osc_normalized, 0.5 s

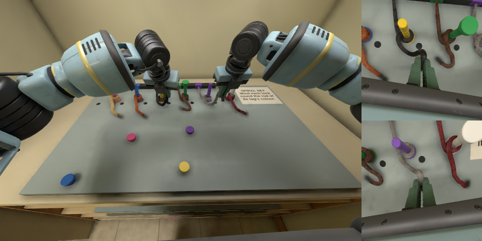R 638 -198 904, 27 2 -96, 8 -100 0, 6. L 651 30 903, 42 -9 -90, -22 -98 -1, 6. Base. Head -3 47. Camera 227 -5 1195, 68 -4 -73, -5 -100 0

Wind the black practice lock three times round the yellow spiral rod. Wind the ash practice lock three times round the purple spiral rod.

[0.545, -0.063, 0.001, 0.000, 0.000, 0.000, 1.00, 0.555, -0.046, 0.001, 0.000, 0.000, 0.000, 1.00, 0.000, 0.000, 0.000, 0.000, 0.000]
